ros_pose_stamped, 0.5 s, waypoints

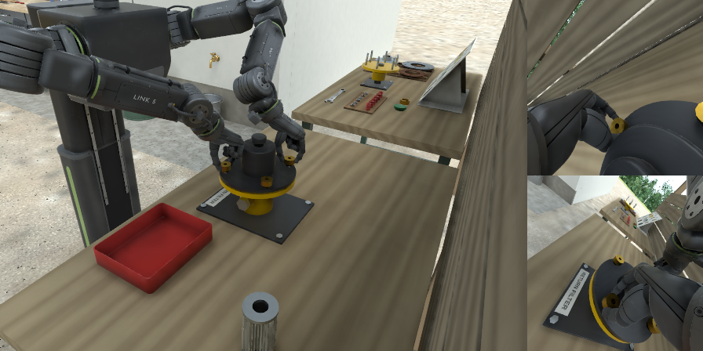R 451 -53 138, 0 0 -100, 22 98 0, 11, tips 13 23 104, 14 56 105, 6 37 53, -8 36 47, -18 35 43. L 565 61 139, 0 0 -100, -87 -49 0, 11, tips 11 -23 104, 13 -56 105, 5 -37 53, -8 -35 48, -18 -35 43. Base. Camera 906 -682 572, -42 75 -51, 86 51 4
right_pose: {position: {x: 0.4508, y: -0.0533, z: 0.1385}, orientation: {x: -0.108, y: -0.994, z: -0.002, w: 0.001}}
right_gripper: {position: 0.0112}
right_thumb: {thumb_x: 0.0134, thumb_y: 0.0228, thumb_z: 0.1040}
right_index: {index_x: 0.0139, index_y: 0.0560, index_z: 0.1049}
right_middle: {middle_x: 0.0056, middle_y: 0.0373, middle_z: 0.0528}
right_ring: {ring_x: -0.0083, ring_y: 0.0357, ring_z: 0.0471}
right_little: {little_x: -0.0182, little_y: 0.0348, little_z: 0.0427}
left_pose: {position: {x: 0.5654, y: 0.0613, z: 0.1389}, orientation: {x: -0.863, y: 0.505, z: -0.001, w: 0.000}}
left_gripper: {position: 0.0113}
left_thumb: {thumb_x: 0.0113, thumb_y: -0.0228, thumb_z: 0.1039}
left_index: {index_x: 0.0135, index_y: -0.0559, index_z: 0.1051}
left_middle: {middle_x: 0.0050, middle_y: -0.0374, middle_z: 0.0528}
left_ring: {ring_x: -0.0084, ring_y: -0.0347, ring_z: 0.0476}
left_little: {little_x: -0.0181, little_y: -0.0349, little_z: 0.0428}
base: {forward: 0.0000, left: 0.0000, turn_left: 0.000}

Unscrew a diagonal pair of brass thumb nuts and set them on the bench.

right_pose: {position: {x: 0.4514, y: -0.0534, z: 0.1384}, orientation: {x: -0.338, y: -0.941, z: 0.002, w: 0.003}}
right_gripper: {position: 0.0135}
right_thumb: {thumb_x: 0.0132, thumb_y: 0.0207, thumb_z: 0.1040}
right_index: {index_x: 0.0136, index_y: 0.0583, index_z: 0.1050}
right_middle: {middle_x: 0.0056, middle_y: 0.0368, middle_z: 0.0534}
right_ring: {ring_x: -0.0083, ring_y: 0.0359, ring_z: 0.0468}
right_little: {little_x: -0.0176, little_y: 0.0339, little_z: 0.0435}
left_pose: {position: {x: 0.5651, y: 0.0600, z: 0.1393}, orientation: {x: -0.719, y: 0.695, z: -0.001, w: -0.001}}
left_gripper: {position: 0.0134}
left_thumb: {thumb_x: 0.0109, thumb_y: -0.0209, thumb_z: 0.1040}
left_index: {index_x: 0.0134, index_y: -0.0570, index_z: 0.1051}
left_middle: {middle_x: 0.0050, middle_y: -0.0375, middle_z: 0.0527}
left_ring: {ring_x: -0.0077, ring_y: -0.0344, ring_z: 0.0478}
left_little: {little_x: -0.0182, little_y: -0.0341, little_z: 0.0426}
base: {forward: 0.0001, left: -0.0002, turn_left: 0.000}
